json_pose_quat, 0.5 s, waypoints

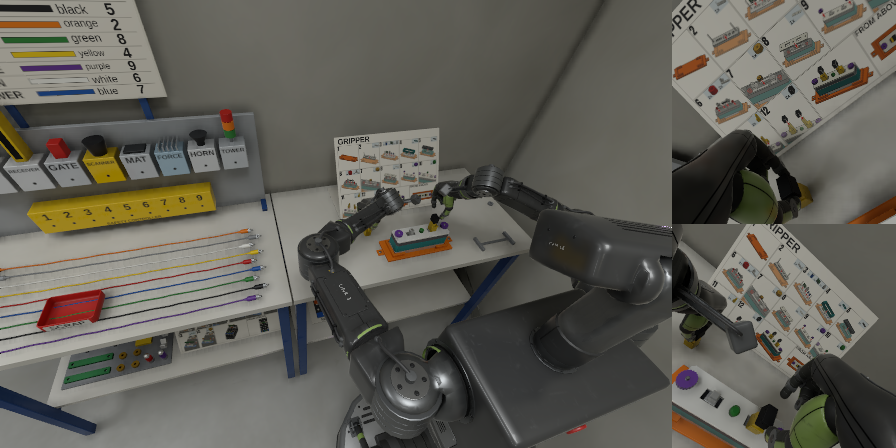R 518 -167 173, 0 -1 -100, 100 -1 0, 22, tips 15 21 125, 15 72 125, 6 44 74, -10 40 66, -21 39 59. L 614 10 58, 0 1 -100, -100 0 0, 11, tips 15 -28 124, 15 -64 125, 7 -45 63, -10 -42 56, -22 -42 51. Base. Camera -40 387 815, 65 -24 -72, -29 -96 7
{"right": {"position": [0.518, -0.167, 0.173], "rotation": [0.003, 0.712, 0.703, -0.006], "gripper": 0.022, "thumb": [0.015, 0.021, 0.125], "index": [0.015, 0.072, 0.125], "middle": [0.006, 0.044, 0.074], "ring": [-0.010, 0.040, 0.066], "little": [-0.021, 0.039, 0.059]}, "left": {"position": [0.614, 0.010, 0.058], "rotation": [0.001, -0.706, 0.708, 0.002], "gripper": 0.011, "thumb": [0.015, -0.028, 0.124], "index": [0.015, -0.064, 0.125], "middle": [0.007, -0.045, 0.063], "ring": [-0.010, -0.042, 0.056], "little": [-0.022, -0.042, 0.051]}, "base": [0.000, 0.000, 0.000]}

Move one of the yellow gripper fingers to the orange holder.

{"right": {"position": [0.517, -0.168, 0.141], "gripper": 0.020, "thumb": [0.015, 0.022, 0.125], "index": [0.015, 0.071, 0.125]}, "left": {"position": [0.614, 0.009, 0.059], "gripper": 0.020, "thumb": [0.015, -0.021, 0.124], "index": [0.015, -0.072, 0.126], "middle": [0.007, -0.045, 0.065], "ring": [-0.010, -0.041, 0.058], "little": [-0.021, -0.041, 0.051]}}
